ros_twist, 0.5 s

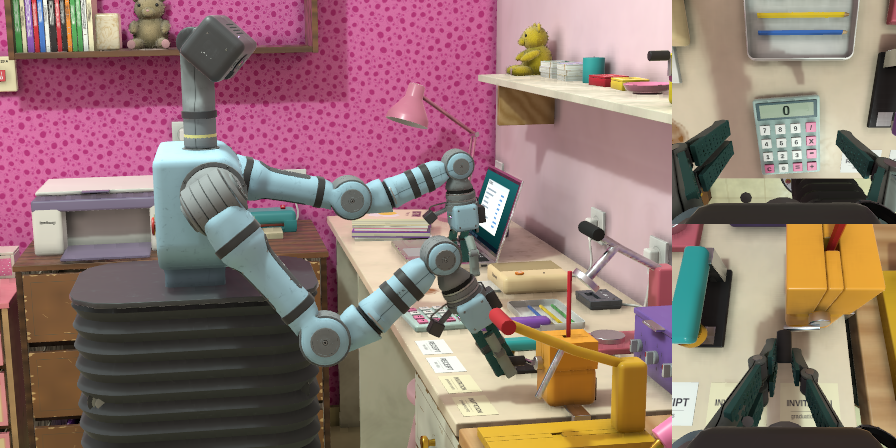R 532 -260 57, 50 1 -87, 0 -100 -1, 17. L 581 209 114, 10 1 -99, 0 -100 0, 120. Camera 39 -1960 657, 12 97 -19, 99 -12 -2

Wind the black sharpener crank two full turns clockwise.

right_twist: {linear: {x: -0.001, y: -0.049, z: 0.097}, angular: {x: 0.00, y: 0.00, z: 0.00}}
right_gripper: {position: 0.000}
left_twist: {linear: {x: -0.001, y: 0.001, z: 0.000}, angular: {x: 0.00, y: 0.00, z: 0.00}}
left_gripper: {position: 0.120}
